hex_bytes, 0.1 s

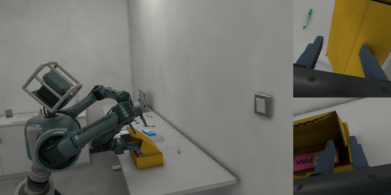R -80 492 1154, 92 30 24, 25 0 -97, 26. L -58 409 1241, 41 90 11, -87 43 -23, 64. Base. Camera 615, -1 18 98, 100 5 0

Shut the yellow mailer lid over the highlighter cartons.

7C680788F80B8647DCC328008008008008008006B6800800800
